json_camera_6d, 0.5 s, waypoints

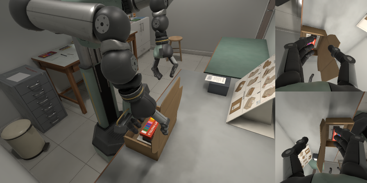R 39 111 460, 33 71 62, -84 -8 54, 74, tips 0 -47 145, 23 45 147, 0 44 147, -23 45 147. L 137 -82 730, 16 94 31, 93 -4 -37, 39, tips 0 29 145, 23 -28 147, 0 -28 147, -23 -27 147. Base. Camera 1388, -9 -81 -58
{"right": {"position": [0.039, 0.111, 0.460], "rotation": [-0.430, 0.704, -0.565, -0.839, -0.080, 0.539], "gripper": 0.074, "thumb": [0.000, -0.047, 0.145], "index": [0.023, 0.045, 0.147], "middle": [0.000, 0.044, 0.147], "ring": [-0.023, 0.045, 0.147]}, "left": {"position": [0.137, -0.082, 0.730], "rotation": [0.332, -0.350, 0.876, 0.929, -0.040, -0.368], "gripper": 0.039, "thumb": [0.000, 0.029, 0.145], "index": [0.023, -0.028, 0.147], "middle": [0.000, -0.028, 0.147], "ring": [-0.023, -0.027, 0.147]}, "base": [0.000, 0.000, 0.000]}

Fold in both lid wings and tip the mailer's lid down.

{"right": {"position": [0.046, 0.113, 0.455], "rotation": [-0.432, 0.702, -0.566, -0.834, -0.073, 0.547], "gripper": 0.074, "thumb": [0.000, -0.047, 0.145], "index": [0.023, 0.045, 0.147], "middle": [0.000, 0.045, 0.147], "ring": [-0.023, 0.045, 0.147]}, "left": {"position": [0.205, -0.065, 0.681], "rotation": [0.533, -0.354, 0.769, 0.837, 0.083, -0.542], "gripper": 0.039, "thumb": [0.000, 0.029, 0.144], "index": [0.023, -0.028, 0.147], "middle": [0.000, -0.028, 0.147], "ring": [-0.023, -0.027, 0.147]}, "base": [0.000, 0.000, 0.000]}
